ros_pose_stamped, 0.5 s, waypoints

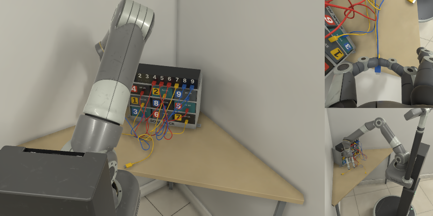R 645 105 166, 2 2 -100, -85 53 -1, 0, tips 0 -13 158, 30 105 171, 0 6 160, -30 104 171. Base. Camera -419 -239 955, 80 10 -59, 12 -99 -1
pose: {position: {x: 0.6450, y: 0.1045, z: 0.1656}, orientation: {x: -0.485, y: 0.875, z: 0.001, w: 0.014}}
gripper: {position: 0.0000}
thumb: {thumb_x: 0.0000, thumb_y: -0.0126, thumb_z: 0.1579}
index: {index_x: 0.0303, index_y: 0.1048, index_z: 0.1712}
middle: {middle_x: 0.0000, middle_y: 0.0065, middle_z: 0.1604}
ring: {ring_x: -0.0303, ring_y: 0.1040, ring_z: 0.1714}
base: {forward: 0.0000, left: 0.0000, turn_left: 0.000}

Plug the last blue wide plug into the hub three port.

pose: {position: {x: 0.6549, y: 0.0377, z: 0.2359}, orientation: {x: -0.163, y: 0.986, z: -0.024, w: -0.015}}
thumb: {thumb_x: 0.0000, thumb_y: -0.0015, thumb_z: 0.1509}
index: {index_x: 0.0303, index_y: 0.1079, index_z: 0.1691}
middle: {middle_x: 0.0000, middle_y: -0.0121, middle_z: 0.1479}
ring: {ring_x: -0.0303, ring_y: 0.1075, ring_z: 0.1694}
